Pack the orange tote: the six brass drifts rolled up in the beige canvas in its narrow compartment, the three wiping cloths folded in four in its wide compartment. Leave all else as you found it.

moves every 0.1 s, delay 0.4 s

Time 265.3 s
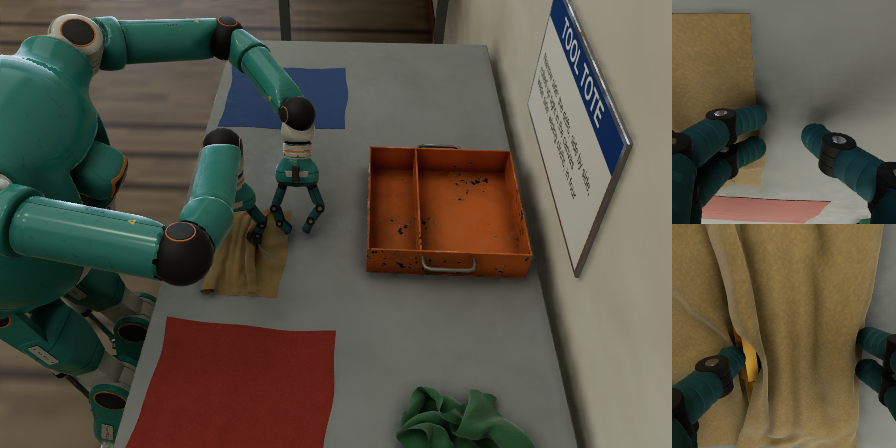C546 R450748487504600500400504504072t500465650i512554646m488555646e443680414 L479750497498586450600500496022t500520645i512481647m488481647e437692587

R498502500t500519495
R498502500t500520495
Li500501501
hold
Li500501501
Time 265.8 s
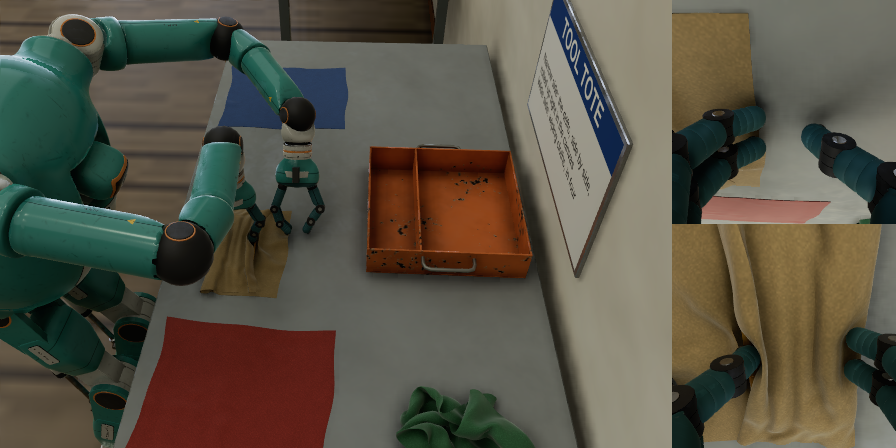C546 R450747487503600501400503504055t500476649i512548646m488548646e443680413 L479751497498586450600500496023t500520645i512480646m488481647e437692587

hold
Li500501501
Rt500487501i500487500m500487500 Lt500504500i500496501m500496500
R502498500t500476501 L500501500t500508500i500491501m500492500
R503494499i500487500m500486500e501492500 L500498500i500489501m500493500
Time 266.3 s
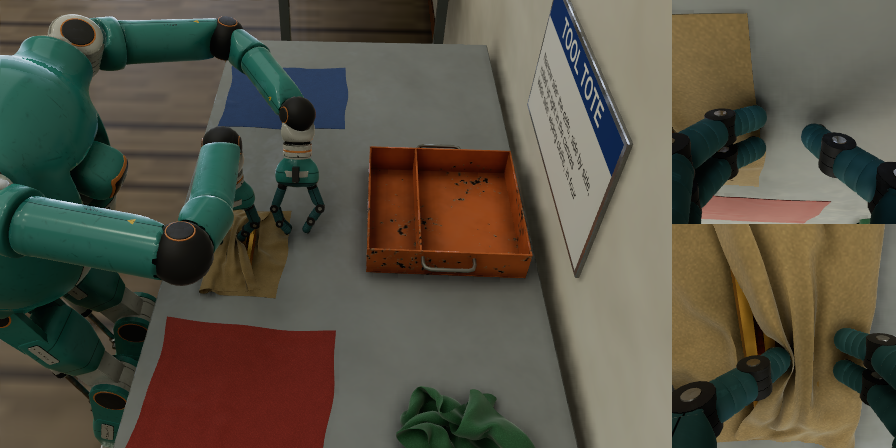C546 R449747487503600500400503504027t500495644i512540646m488540646e443680413 L479750497498586450600500496022t500520645i512481646m488481647e437692587

R505492497i500491500m500490500 L499494501501500500500i500489501
R505490495i500495500m500497500 L498491503503500500500i500495500
R505491492t500499500i500499500m500501500 L497491504505500500500i500500499
R506494488500500501500i500502500 L495493505506500500500i500503499
R507496486 L494495506507500500500
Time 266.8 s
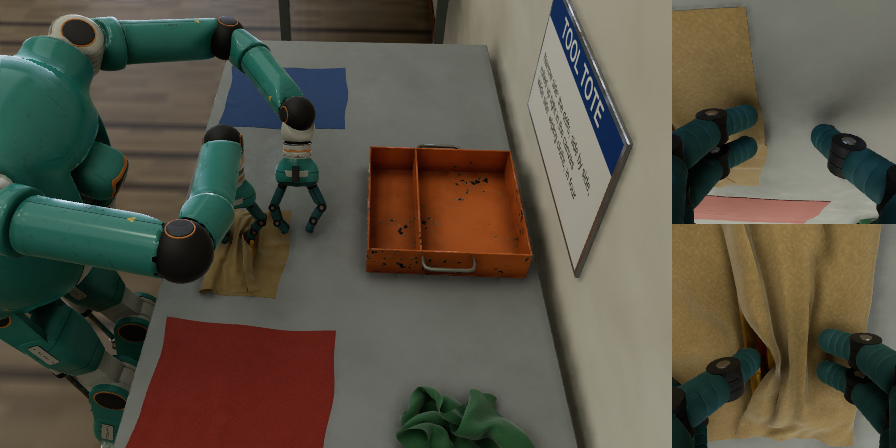C546 R450746487503600500400503504036t500474645i512528646m488528646e443679413 L479750497498587450600500496037t500527645i512473647m488474647e437692587

R508497486500500501500 L494495506508501499500e503485498
R508497486500500502500 L494495506508501500500
R508496485 L494494506508500500500
R507498485 L493495506509500500500
R507499486 L494495506509500500500
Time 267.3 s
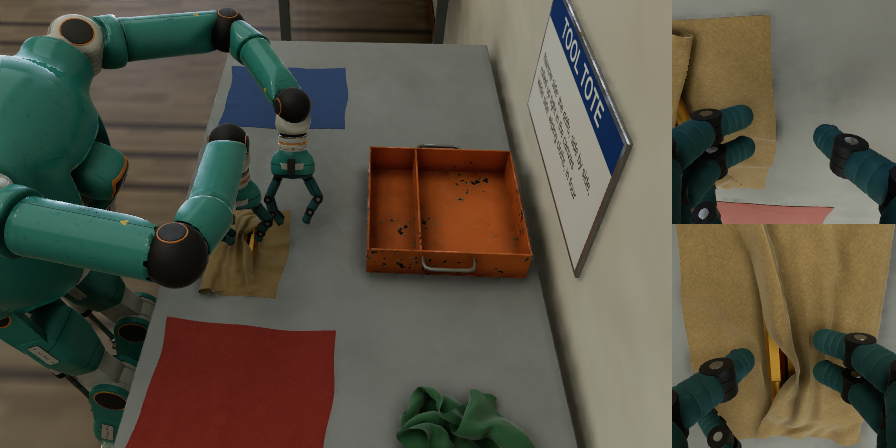C546 R454742482502600500400502504038t500472645i512527646m488527647e442676409 L477746500499591459600500496038t500528645i512472646m488473647e438687587

R507501486500500501500 L494497507508500500500
R507502485 L493498507508500500500
R507504486 L493499507508500500500
R507504486 L493501506508500500500
R507504485 L492502506508500500500
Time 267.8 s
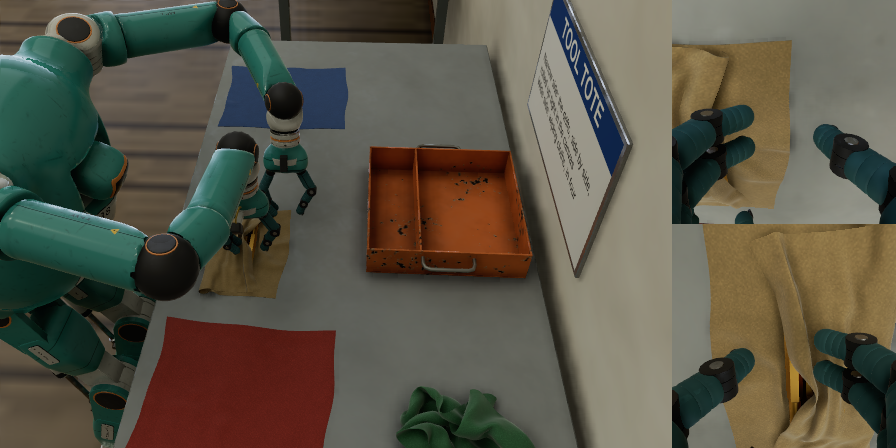C546 R457740474501600500400501504038t500472645i512527646m488527647e440674402 L474743504499597474600500496038t500528645i512473646m488473647e440680585

R508504485 L492501506509500499500
R507504487 L493501507508500499500
R505503489 L493501506507500500500
R504502492 L494501505506500500500
R503502495 L496501504505500500500
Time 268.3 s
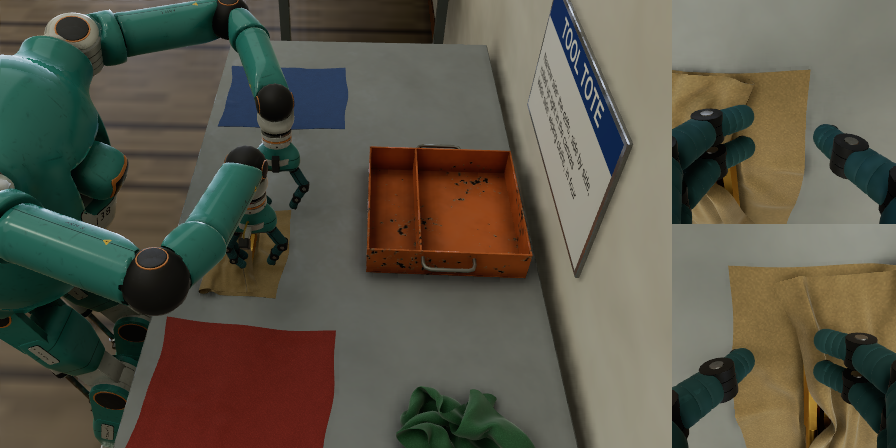C546 R461742466500600501400500504038t500472645i512527646m488527647e437675396 L470743508499599488600500496038t500528645i512473646m488473647e441677583

hold
hold
R500500500
hold
hold
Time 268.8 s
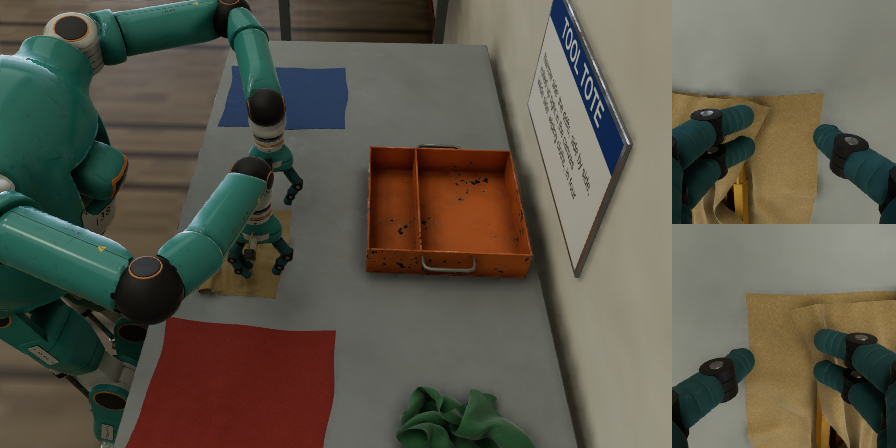C546 R464743461500600501400500504038t500472645i512527646m488527647e436676393 L467743511500600500600500496038t500528645i512473646m488473647e442675581

hold
hold
R499500500
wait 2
R500500500
hold
R501500500t500505500i500495500m500495500 L498499498t500492500i500508500m500509500
L496497494t500488500i500512500m500512500
R502500501t500505500m500495500 L493494488t500497500i500501500m500501500
R504500501t500503499 L491492483t500491497i500507498m500507498
R505500501t500512496i500491497m500491497 L489493481t500497500i500504500m500504500
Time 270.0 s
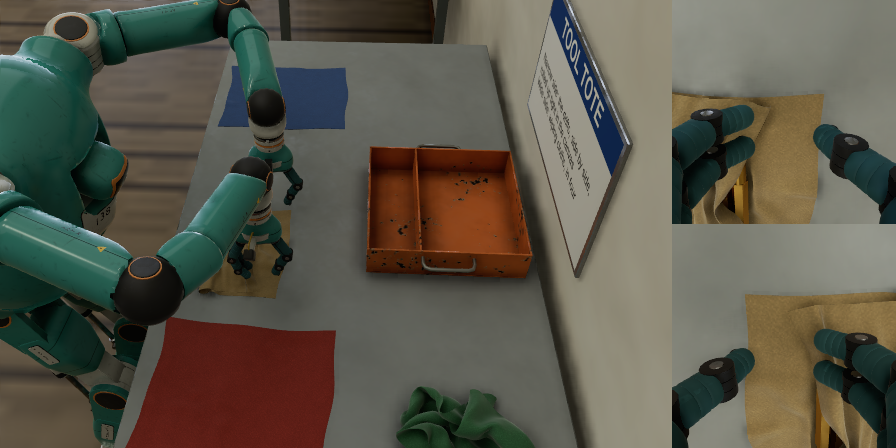C546 R463743461500600500400500504038t500472645i512527646m488527647e435676393 L467743511500600500600500496038t500528645i512473646m488473647e442675581

R505500502t500504499i500497499m500497499 L487496480500500501500t500491497i500507498m500508498
R504500502t500509497i500493498m500493498 L487499480t500483492i500514495m500515494
R504500502t500494503i500503502m500504502 L487502480500500501500t500501501i500501501m500500501
R504500501 L486504481500500502500t500499500i500502500m500502500
R503500501 L486505481500500502500t500510505i500494503m500493503
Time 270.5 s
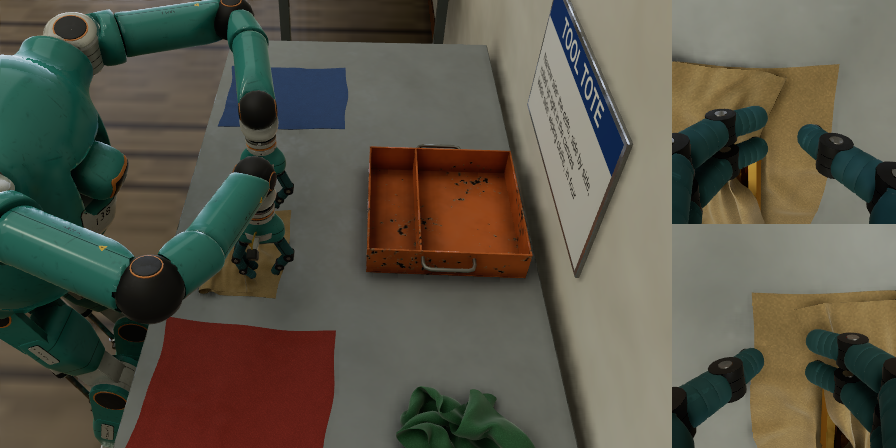C546 R465743461500600500400500504023t500480644i512521646m488520646e436676393 L463740504500600500600500496016t500516644i512483646m488483646e444674576

R503500501t500497500 L488506483500500502500
L490508486
R501500500 L493510491t500502501
L497510496
L500508499
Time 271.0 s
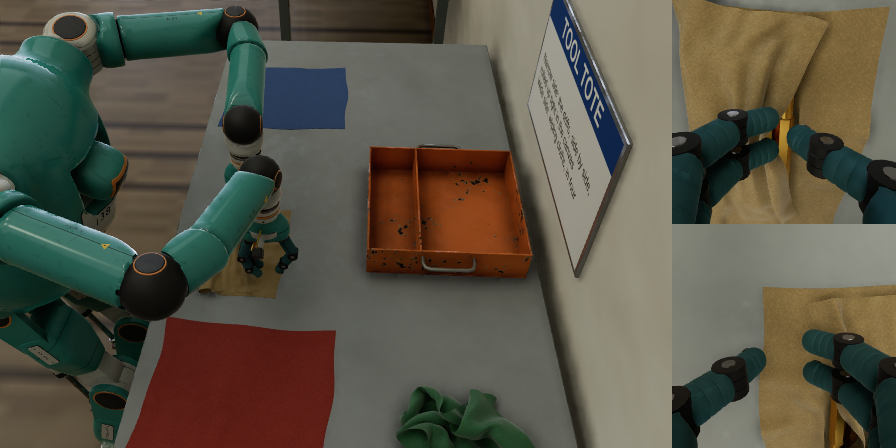C546 R467743462500600500400500504023t500480646i512520646m488520647e437676395 L456741494498600500600502496004t500511643i512489645m488489645e447676567

L502506500
L502505500
L502504500
L502502500
hold
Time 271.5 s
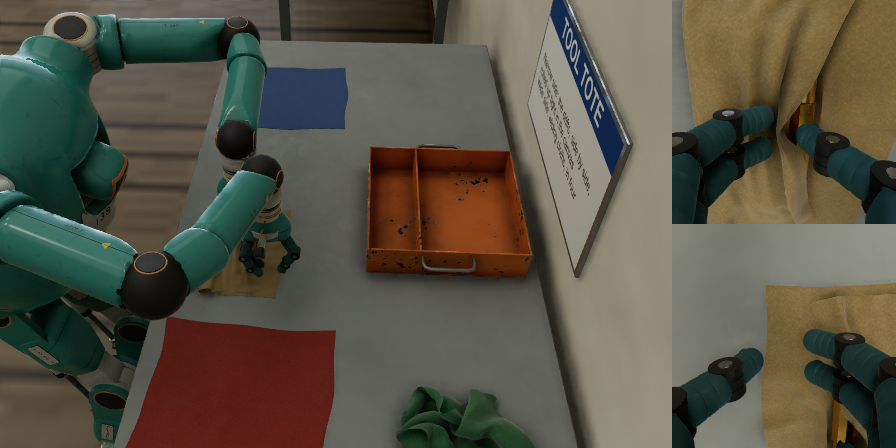C546 R468743463500600500400500504026t500478645i512521647m488521647e437676395 L452745489497600500600503496014t500516645i512485646m488485646e448679563

hold
hold
L500501500t500495500i500504500m500504500
hold
Lt500495500i500505500m500504500
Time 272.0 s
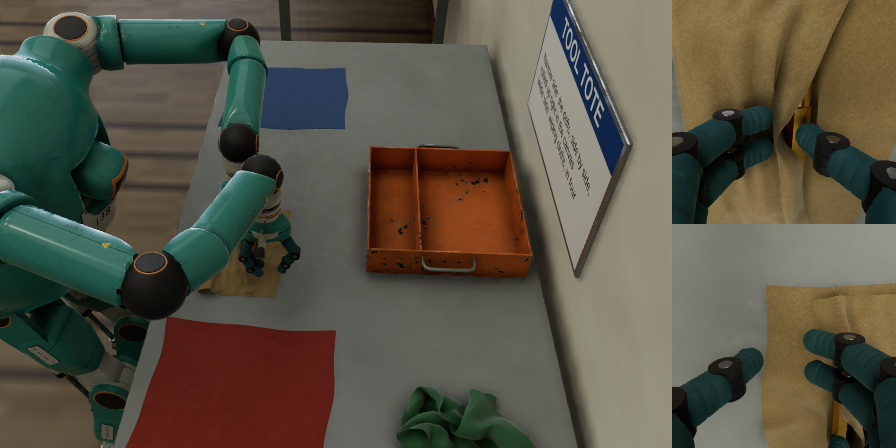C546 R468743462500600500400500504026t500478645i512521647m488521647e437676395 L454747489497600500600503496014t500516646i512485646m488485646e448680563

Lt500495500i500505500m500504500
Lt500495500i500505500m500504500
Lt500495500i500505500m500505500
Lt500495500i500505500m500505500
Lt500495500i500505500m500505500
Lt500495500i500506500m500505500
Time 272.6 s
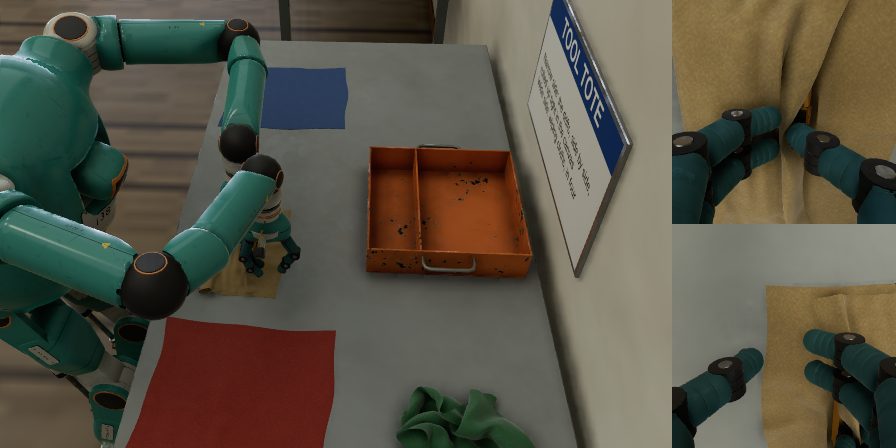C546 R468743462500600500400500504026t500478645i512521647m488521647e437676395 L454748489497600500600503496004t500510646i512490647m488490646e448680563

Lt500498499i500506499m500506499
Lt500485493i500511495m500511495
Lt500474484i500520489m500520489
Lt500466477i500527484m500526485
hold
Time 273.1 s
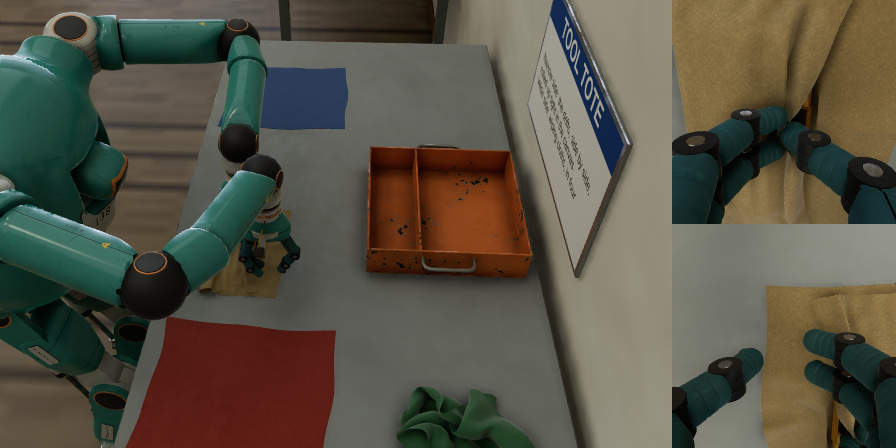C546 R468743462500600500400500504026t500478645i512521647m488521647e437676395 L453747489497600500600503496000t500506647i512494648m488494648e448680563

L500501500m500525485
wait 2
L500500500
L499498501
L499495501
L498492500
L496491500498500498500
L495490501496500496500
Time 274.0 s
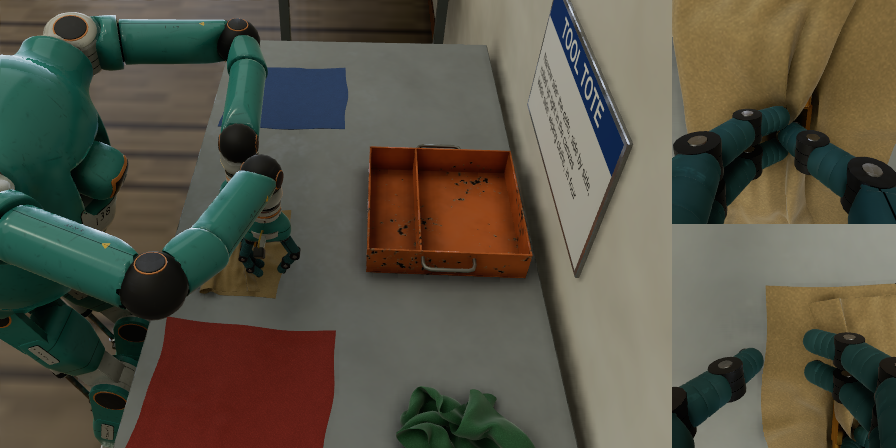C546 R468743462500600500400500504026t500478645i512521647m488521647e437676395 L453747489497600500600503496000t500505646i512495647m488496647e448680563

L494488501493500495500
L493487501492499494500
L491487501492499494500e496492517
L490488501492499494500
L490490501491499494500
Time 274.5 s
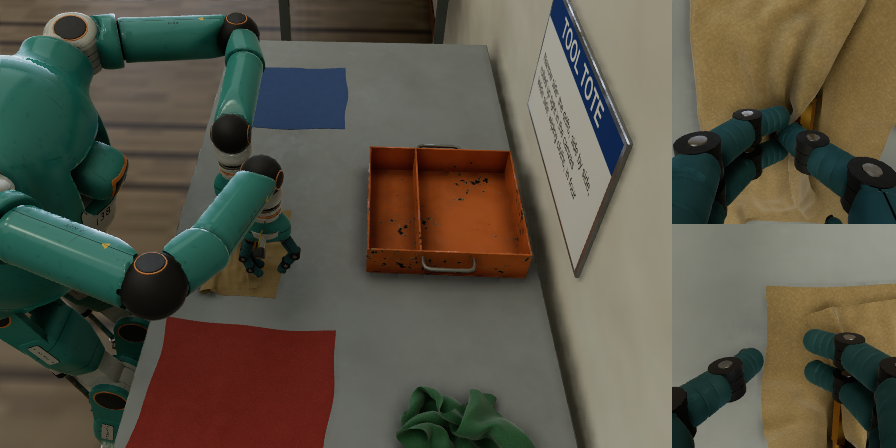C546 R468743462500600500400500504026t500478645i512521647m488521647e437676395 L452743489501600496600499496000t500505646i512495647m488496647e447678565

L489491502491499495500
L488492502491499495500
L487494501491499495500
L487494501491498495500
L487494501492498495500
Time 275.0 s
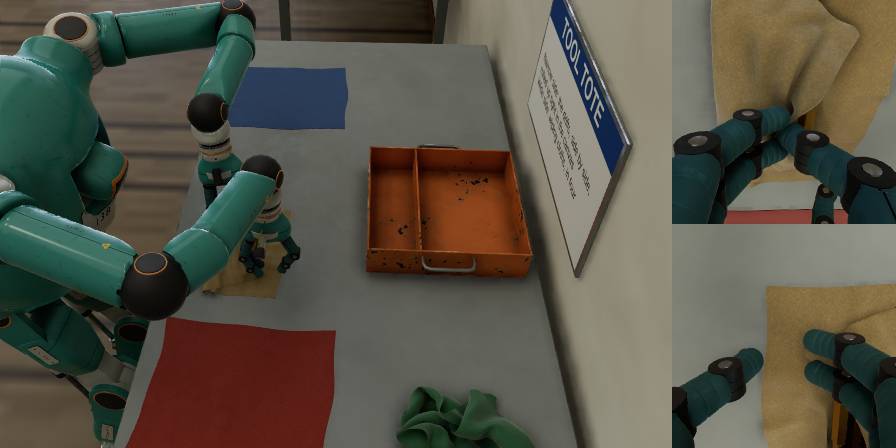C546 R468743462500600500400500504026t500478645i512521647m488521647e437676395 L447736489512597480599487499000t500505646i512496647m488496647e445675574

L489495502493499496500
L492497501495499497500
hold
L499499500499500500500
hold
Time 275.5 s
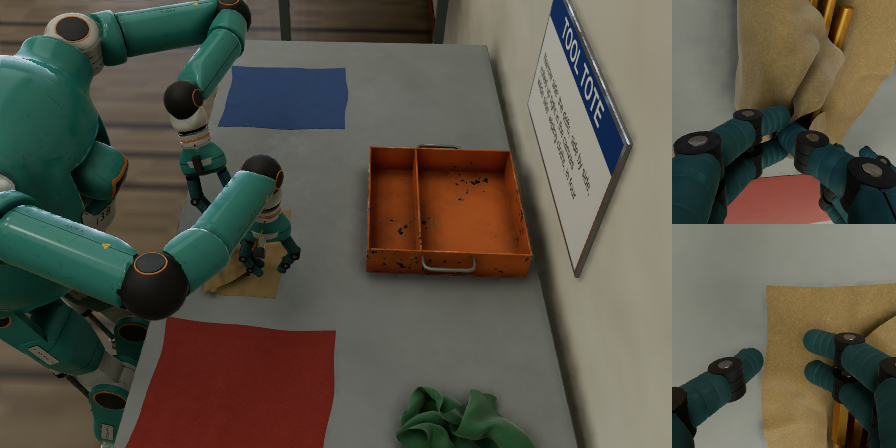C546 R468743462500600501400500504026t500478645i512521647m488521647e437676395 L440733490522591466597478504000t500505646i512496647m488496647e442677583

L500500500
hold
hold
hold
hold
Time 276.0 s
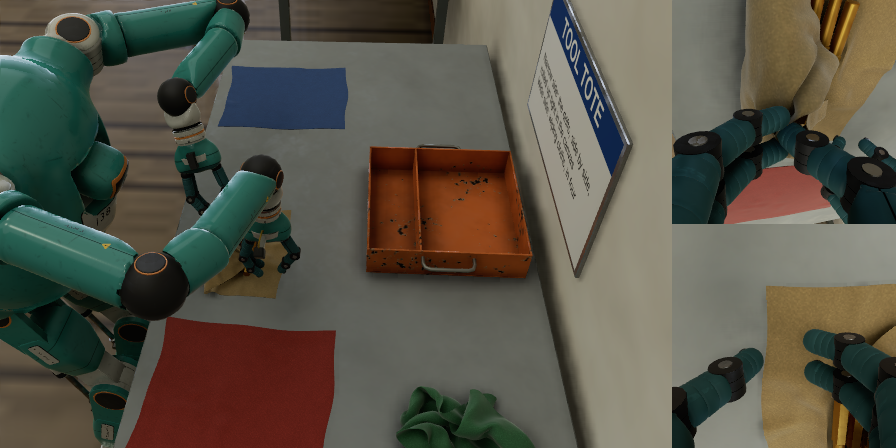C546 R468743462500600500400500504026t500478645i512521647m488521647e437676395 L439732490524590463597476506000t500505646i512496647m488496647e440678585

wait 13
R501500505
R501500511
R501500516
R501500519
R501500521e507498519
R501501521
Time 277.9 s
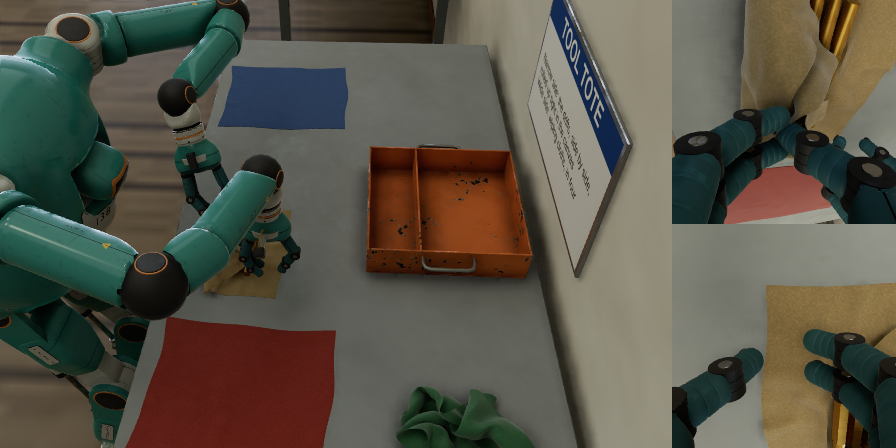C546 R468743463500600500400500504026t500478645i512521647m488521647e437676396 L439732490524590463597477506000t500505646i512496647m488496647e441678585

R501501521
R500502521
R501501520
R501504517
R501508511
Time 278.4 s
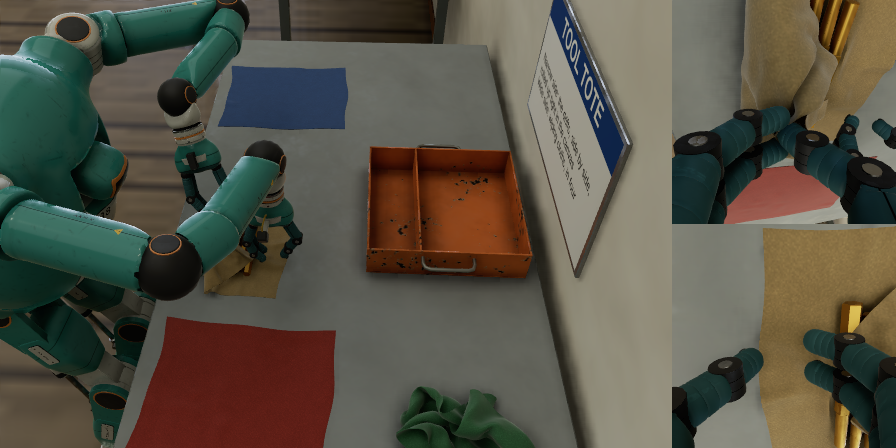C546 R469743473500600500400500504026t500478645i512521647m488521647e440676404 L439732490524590463597476506000t500505646i512496647m488496647e440678585

R500512506
R500512503
R500510501
R500507500
R500506500
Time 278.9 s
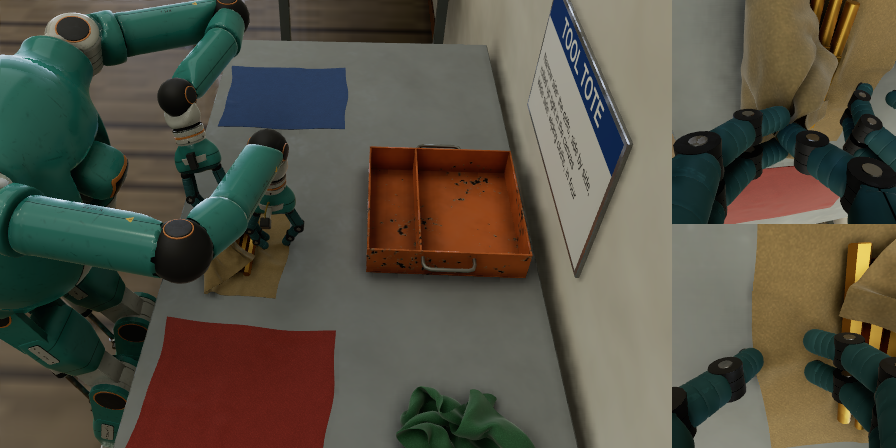C546 R469745482500600500400500504026t500478645i512521647m488521647e443678413 L439732490524590463597477506000t500505646i512496647m488496647e440678585

R500505500
R500504500
hold
R500502500
hold
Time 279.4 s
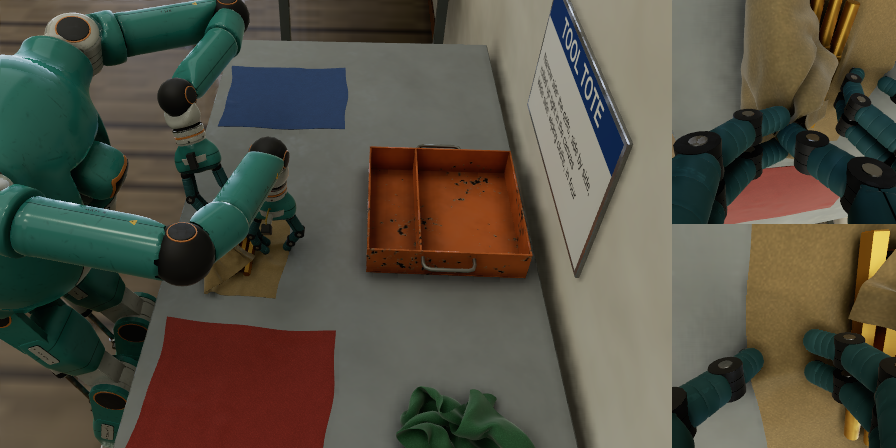C546 R469750483500600500400500504026t500478645i512521647m488521647e443681414 L439732490524590463597477506000t500505646i512496647m488496647e440678585

Rt500500501
Ri500501500
hold
Rt500504500i500496500m500496500
Rt500505500i500495500m500495500
Rt500505500i500495500m500495500
Rt500505500i500495500m500495500
Rt500505500i500495500m500495500
Rt500505500i500495500m500495500
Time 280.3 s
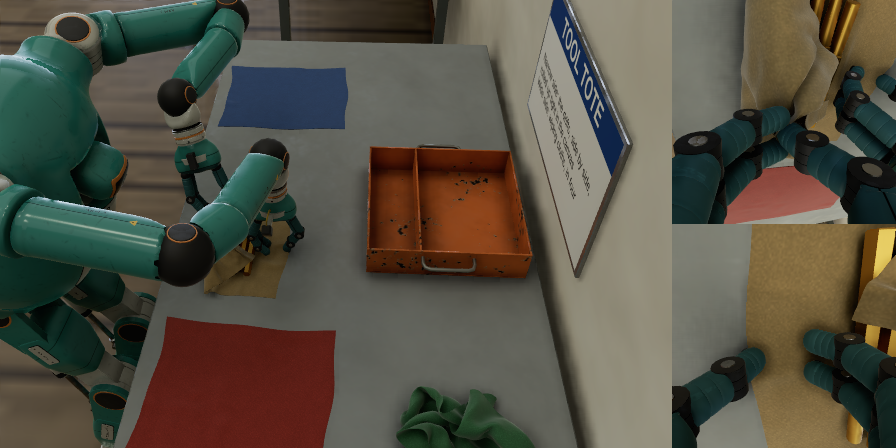C546 R469751483500600501400500504022t500480645i512519647m488519647e443682414 L439732490524590463597477506000t500505646i512496647m488496647e440678585

Rt500505500i500494500m500494500
R501503499t500505500i500494499
Rt500505500i500494499m500494499
Rt500505500i500494499m500493499
Rt500504500i500495500m500498499
